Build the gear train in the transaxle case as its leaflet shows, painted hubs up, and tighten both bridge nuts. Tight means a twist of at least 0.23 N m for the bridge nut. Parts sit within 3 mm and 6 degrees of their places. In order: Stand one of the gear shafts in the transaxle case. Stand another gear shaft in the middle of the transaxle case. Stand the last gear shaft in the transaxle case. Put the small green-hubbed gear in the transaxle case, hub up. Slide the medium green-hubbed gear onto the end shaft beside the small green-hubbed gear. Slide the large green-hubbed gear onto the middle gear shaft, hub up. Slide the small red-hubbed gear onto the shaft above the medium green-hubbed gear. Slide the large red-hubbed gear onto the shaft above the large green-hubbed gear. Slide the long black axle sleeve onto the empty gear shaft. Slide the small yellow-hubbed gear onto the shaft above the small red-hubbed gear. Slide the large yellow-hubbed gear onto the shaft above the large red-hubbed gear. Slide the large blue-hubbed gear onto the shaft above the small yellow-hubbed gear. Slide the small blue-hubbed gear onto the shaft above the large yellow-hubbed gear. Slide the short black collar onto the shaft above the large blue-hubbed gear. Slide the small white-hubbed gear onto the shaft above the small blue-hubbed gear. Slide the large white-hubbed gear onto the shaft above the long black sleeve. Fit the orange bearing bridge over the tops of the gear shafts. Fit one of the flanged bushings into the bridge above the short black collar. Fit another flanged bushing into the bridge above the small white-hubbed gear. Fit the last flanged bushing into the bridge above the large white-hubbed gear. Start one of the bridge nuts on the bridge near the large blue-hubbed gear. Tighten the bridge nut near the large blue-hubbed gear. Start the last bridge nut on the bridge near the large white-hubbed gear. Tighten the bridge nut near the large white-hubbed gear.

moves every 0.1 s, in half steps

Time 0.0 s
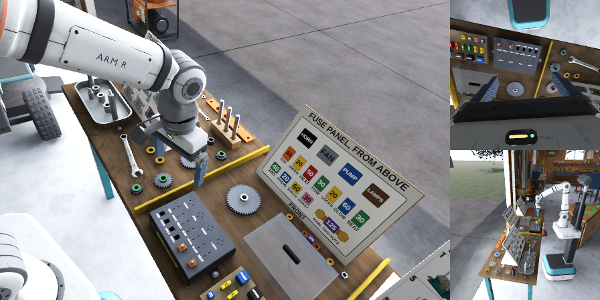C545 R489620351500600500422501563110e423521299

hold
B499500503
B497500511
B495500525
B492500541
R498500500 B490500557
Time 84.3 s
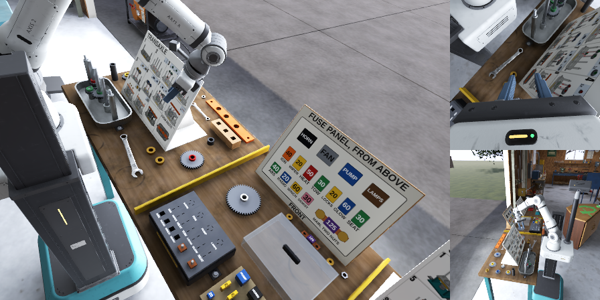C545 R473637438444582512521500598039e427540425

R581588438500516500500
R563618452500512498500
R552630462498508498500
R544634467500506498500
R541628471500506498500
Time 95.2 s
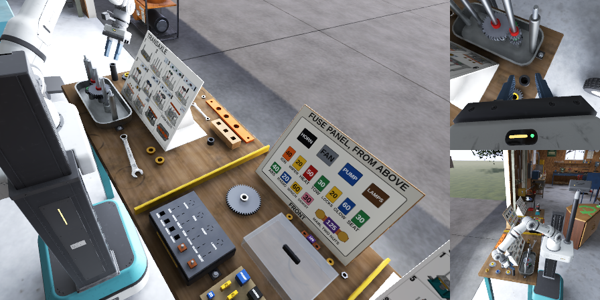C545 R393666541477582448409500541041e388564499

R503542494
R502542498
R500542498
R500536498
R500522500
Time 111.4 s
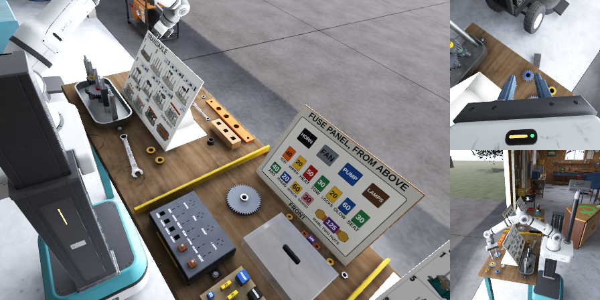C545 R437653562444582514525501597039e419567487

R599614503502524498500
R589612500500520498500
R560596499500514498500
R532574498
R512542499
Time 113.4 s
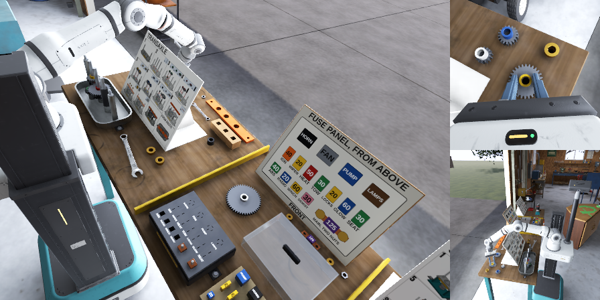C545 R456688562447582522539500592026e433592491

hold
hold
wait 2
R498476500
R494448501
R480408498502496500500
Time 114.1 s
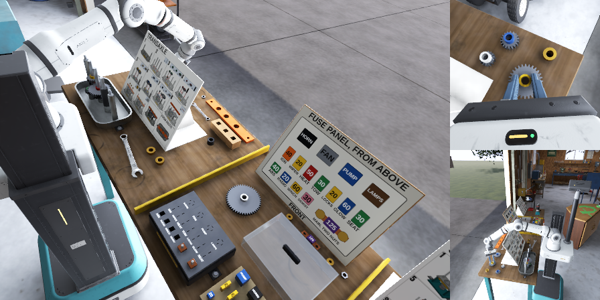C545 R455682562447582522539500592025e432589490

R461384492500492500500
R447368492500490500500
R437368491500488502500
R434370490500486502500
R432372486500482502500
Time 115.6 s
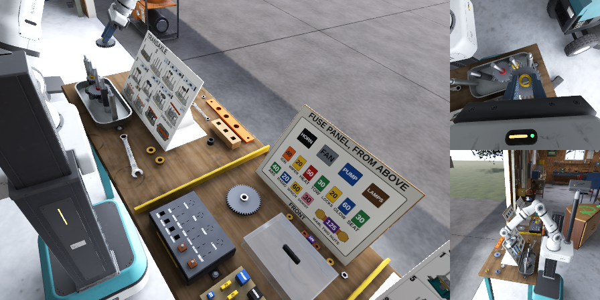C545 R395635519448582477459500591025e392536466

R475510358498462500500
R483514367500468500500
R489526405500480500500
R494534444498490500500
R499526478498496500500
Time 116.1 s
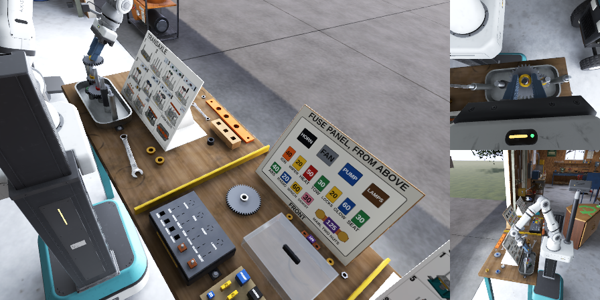C545 R392642495453582467443500582025e387529455

hold
hold
R500498498
hold
R500506500
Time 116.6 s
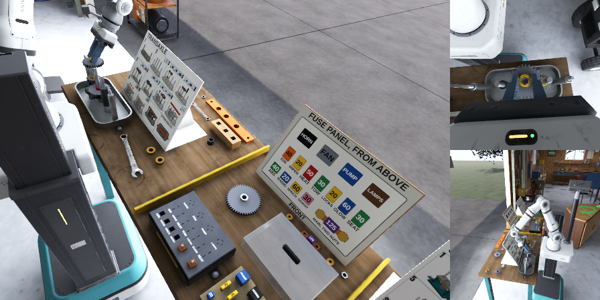C545 R392642494453582467442500582025e388529456

R500516500
R500526498
R500528498
R500530500
R500534500
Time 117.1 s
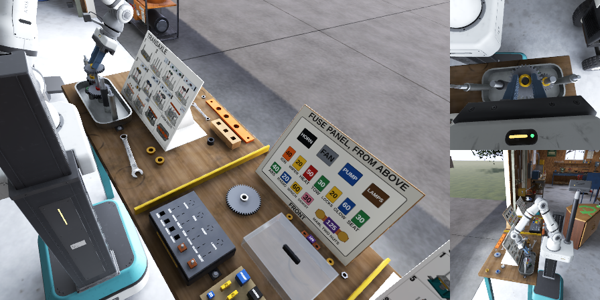C545 R392649494453582467442500582025e390532459

R500544500
R500556500
R500562500
R500564500
R500554500
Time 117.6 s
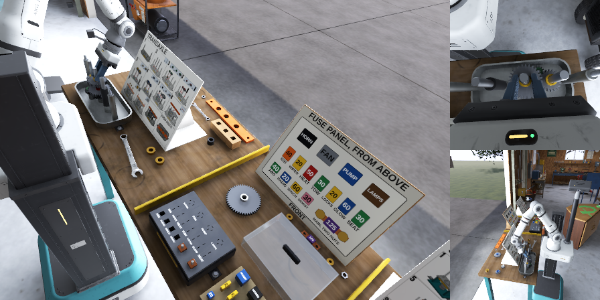C545 R391664494453582467442500582025e394538469

R502538500
R502520500
R500508500
hold
R500500500
hold
R500498500
hold
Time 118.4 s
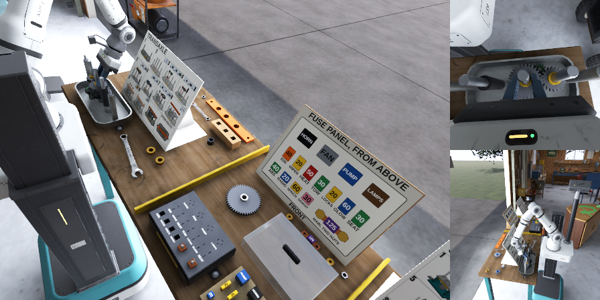C545 R392668494453582467442500582025e396541472

hold
hold
R500500500500500500510
hold
hold
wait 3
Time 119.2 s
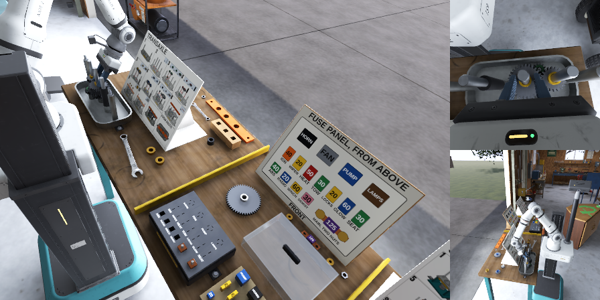C545 R392668494453582467442500582035e396541472

R500478500
R500450500
R502412500
R508388503500500500504
R536386516500506500500
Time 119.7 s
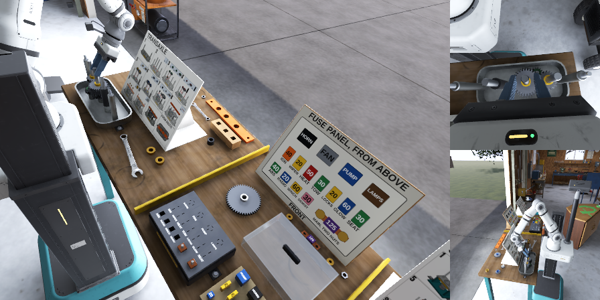C545 R392653495453582467442500582035e391533462

R566402531498512500500
R594422543498520502500
R609434552498526502500
R615438553500532500500
R617438555500536500500
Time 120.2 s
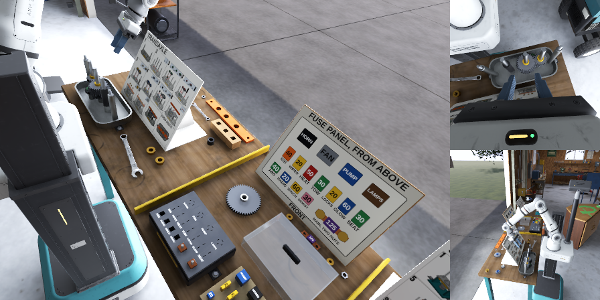C545 R415632505448582476458500591039e398533458

R615438555500540500500
R617442557500542500500
R622450558500542500500
R624464560500542500500
R622494558500540502500
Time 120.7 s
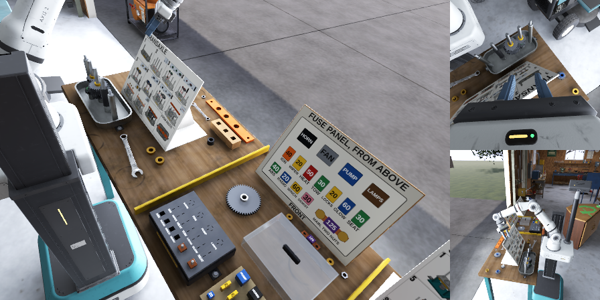C545 R444618519443582496492500600039e413542461

R615528555500538500500
R594574543500530500500
R570610534500520500500
R551632526500514500500
R547638523500512500500
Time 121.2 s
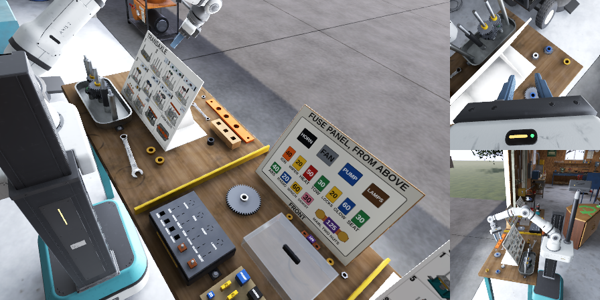C545 R466637529443582508515501599039e430560469

R546638519502512500500
R546638519502510498500
R543636519500508498500
R536630518500508498500
R526606513
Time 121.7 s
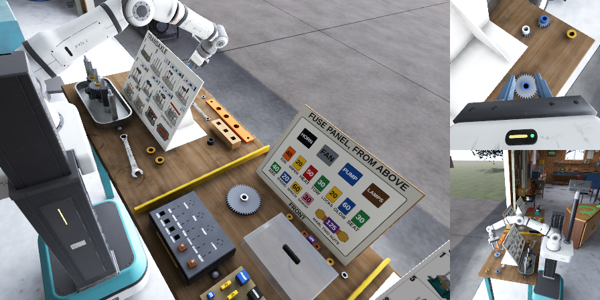C545 R477670534444582513523501597039e442583476

R515576506
R506540501
R502516500
hold
hold
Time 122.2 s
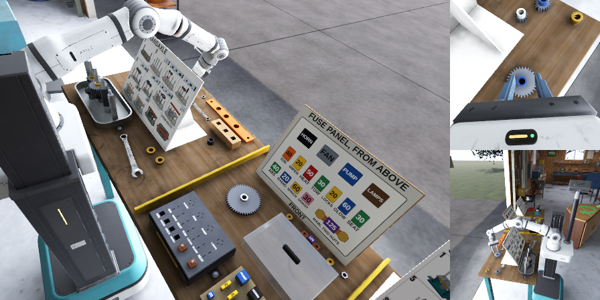C545 R479680534444582514524500597039e445591477

hold
R498510496
R495518491
R494524487
R497526488
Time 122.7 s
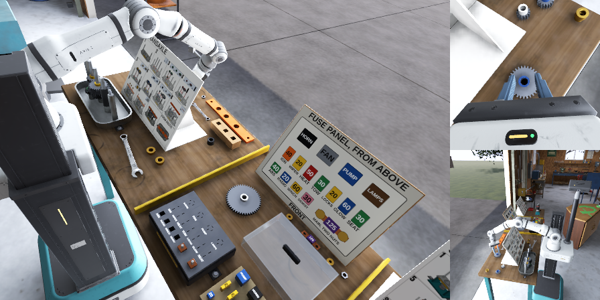C545 R478683533444582514524500597039e445591477

R497528492
R498530498
R500520500
hold
hold
R500498500500500500461
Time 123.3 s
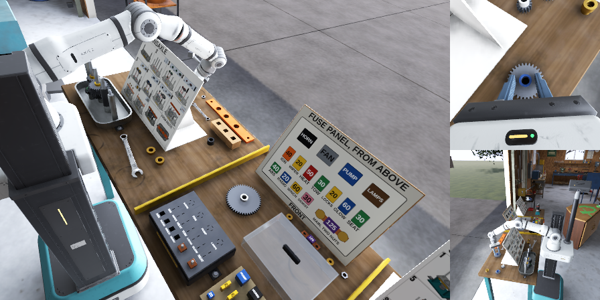C545 R478688532444582514524500597039e446594477

hold
hold
hold
hold
hold
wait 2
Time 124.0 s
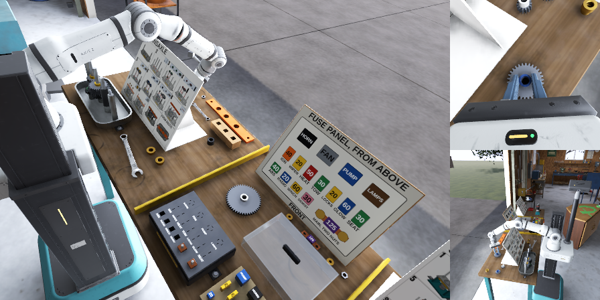C545 R478688532444582514524500597025e446594477

R498478500
R496452498
R490410497
R481382494500498500500
R473364493500494502500
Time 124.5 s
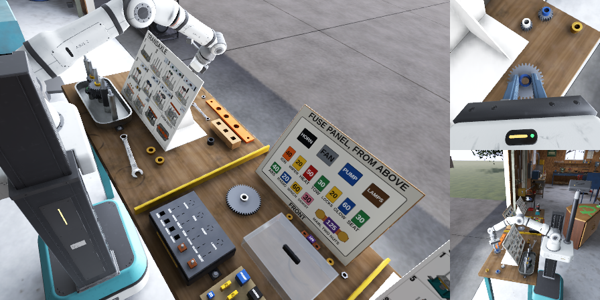C545 R475670531445582513523500597025e442582475

R465362492500494502500
R465362490500494502500
R465362490500492500500
R465362490500492500500
R463364490500492500500
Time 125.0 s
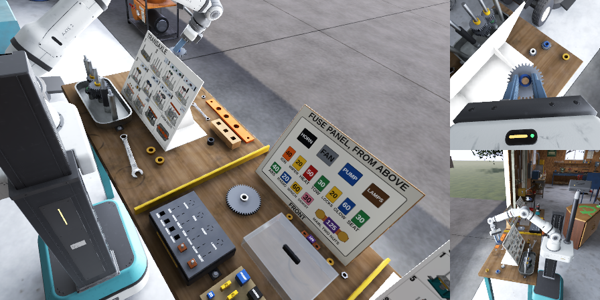C545 R466636529444582510517500599025e431561469

R460368488500490502500
R454380487500488502500
R429418480500482502500
R402456473500474500500
R379486466498464500500
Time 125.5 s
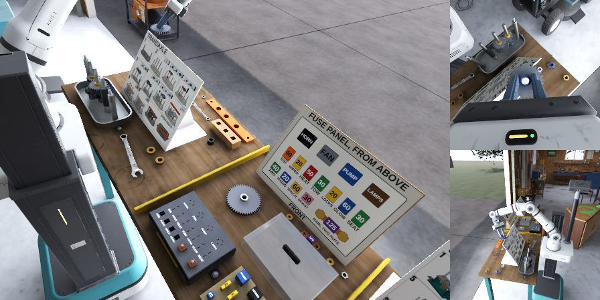C545 R448615524443582501501500600025e417546464

R371502463498460500500
R369520463500458500500
R371532463500458500500
R373544462500460502500
R377552464500462502500
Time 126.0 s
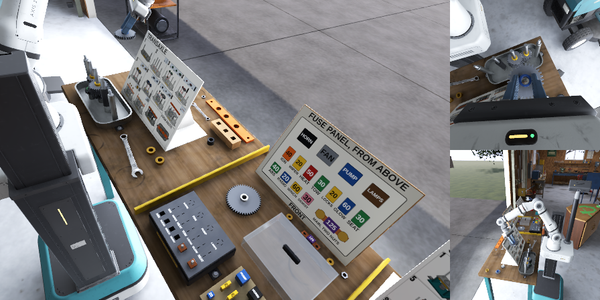C545 R415622515446582481467500594025e399535460

R379556464500464500500
R379556466500466500500
R383556467500472500500
R392556470498478500500
R423554479500484500500
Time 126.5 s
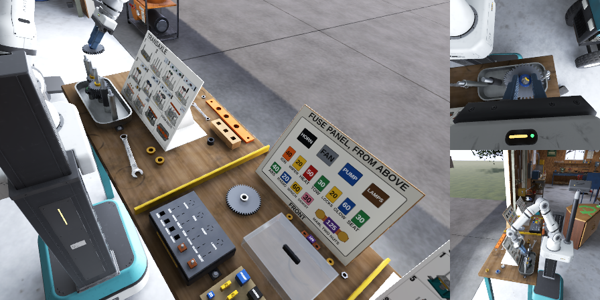C545 R387637507453582467444501583025e386531460

R454546487
R483528496500498502500
hold
hold
R500498500
hold
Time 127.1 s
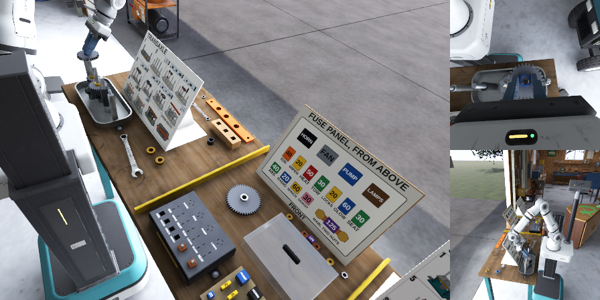C545 R383642507453582467442500582025e385532462

R500504500
R500516500
R500524500
R502526500
R502528500
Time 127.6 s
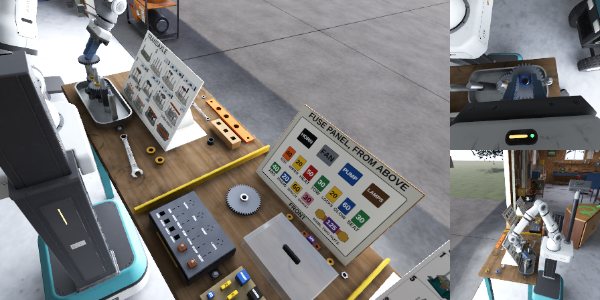C545 R383647507453582467442500582025e386533465

R500532500
R500538500
R500540500
R500540498
R500540500
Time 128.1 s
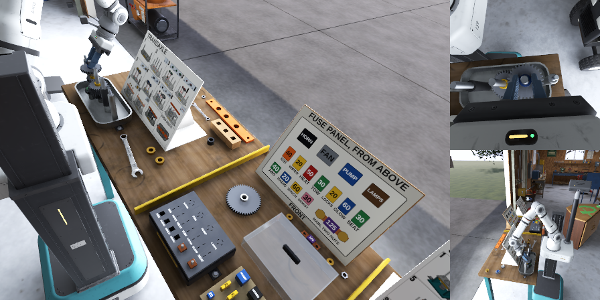C545 R383657507453582467442500582025e388537471

R500536500
R500530500
R500518500
R500508500
hold
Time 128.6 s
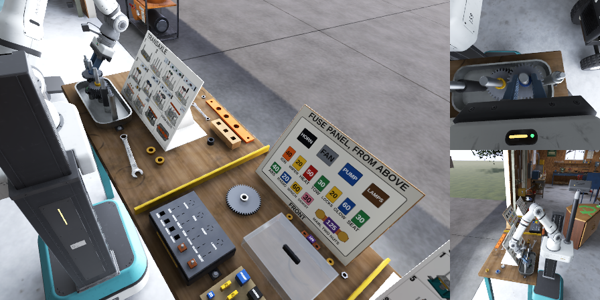C545 R383663507453582467442500582025e390541475

hold
R500500500500500500510
hold
hold
hold
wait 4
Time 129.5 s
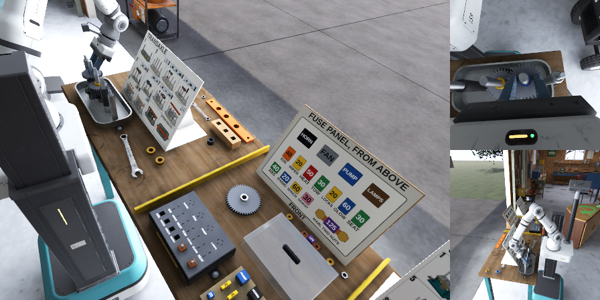C545 R383663507453582467442500582035e390541475

R500478500
R502454500
R504424504
R509410511500498500504
R526428537500496500500
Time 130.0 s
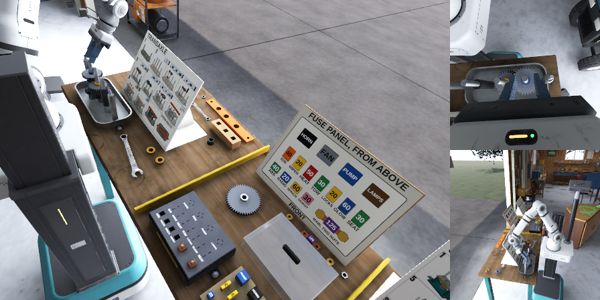C545 R384648508454582467441500581035e387535468

R548462563500494500500
R567496589498490502500
R576514600498488502500
R579524604500486500500
R579530604500486500500
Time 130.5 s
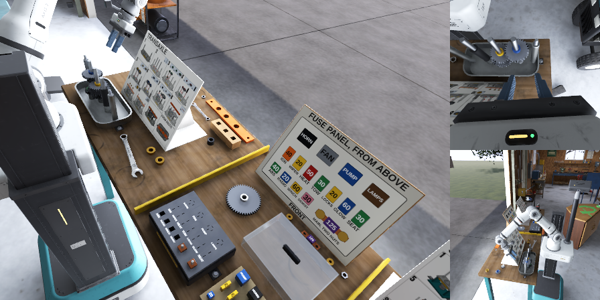C545 R402648531457582462434500575039e395547481

R576546598500486500500
R571566592500486500500
R566580587502488498500
R562586583502490498500
R559590578502492500500
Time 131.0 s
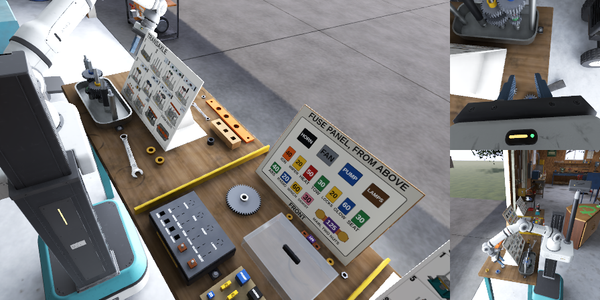C545 R419665553461582457427500568039e405575500

R552592568502494500500
R533580544502496500500
R514562520
R505534505
hold
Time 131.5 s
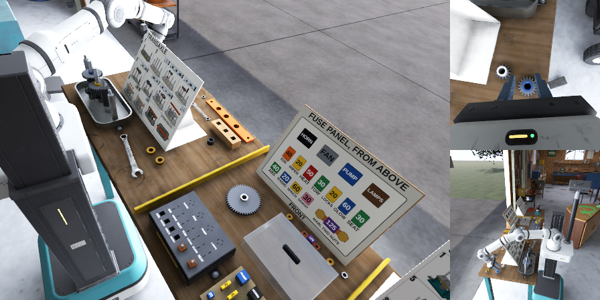C545 R426680561462582457425500566039e410600508

hold
hold
R501508506
R503518510
R503524512
R505524509
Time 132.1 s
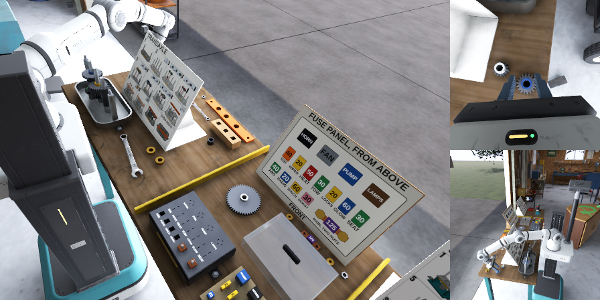C545 R426682563462582457425500566039e410605509

R503528506
R502530504
R500520502
hold
hold
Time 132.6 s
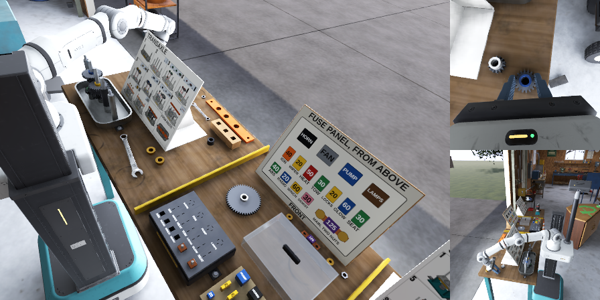C545 R426688564462582457425500566039e410611510

R500498500500498500461
R500500500
hold
hold
hold
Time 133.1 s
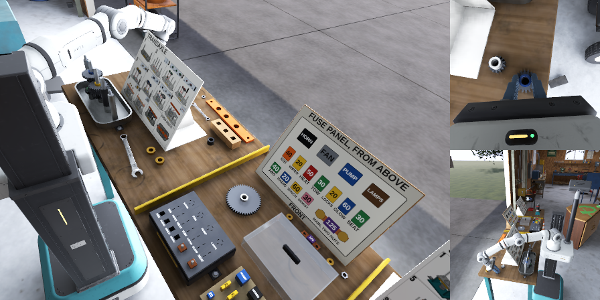C545 R426688564462582457424500566025e410612510

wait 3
R500478498
R495452495
R482428482500502500500
R464420466500504500500
R443420444500506500500
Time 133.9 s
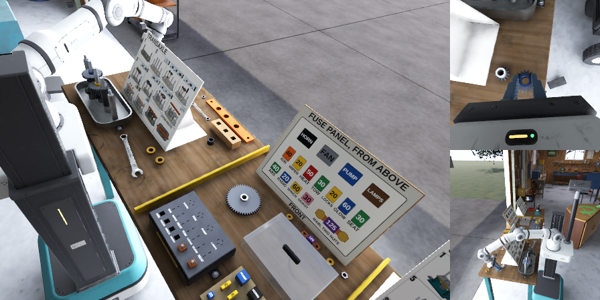C545 R423676560462582457425500567025e408595507

R429426428500508500500
R421430413498510500500
R425428406498510500500
R430428401498512500500
R438428397500512500500
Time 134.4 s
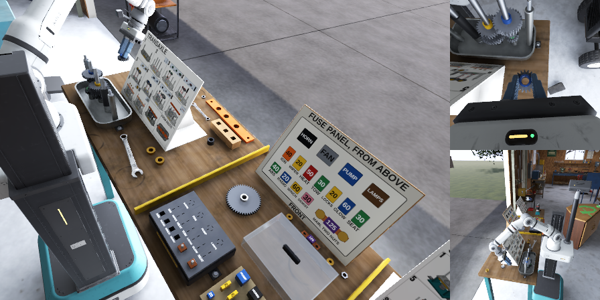C545 R404659539459582461431500572025e398559492

R449428391500512500500
R457428386498512502500
R468430383498512502500
R476434382498512500500
R483450385498510500500
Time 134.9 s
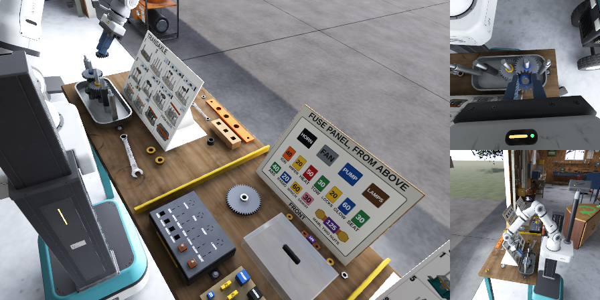C545 R394642511455582466439500579025e390535466

R488470397498506500500
R494502428498504500500
R498524462
R500524486
hold
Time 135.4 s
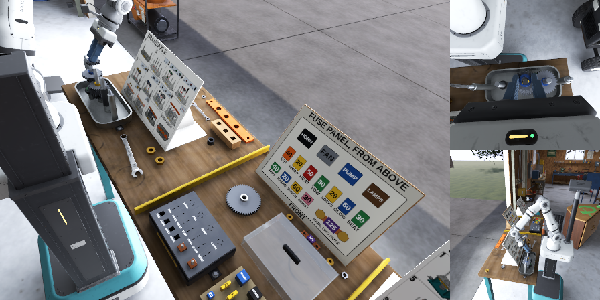C545 R391642495453582466442500581025e387529456

hold
hold
hold
R500512500
R500524500
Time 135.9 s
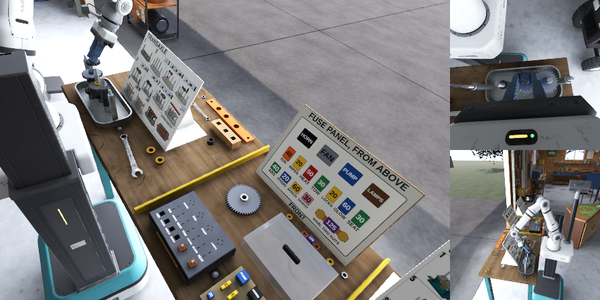C545 R391643494453582466442500581025e388530456

R500530500500498502500
R500528500
R500530500
R500534500
R500540500
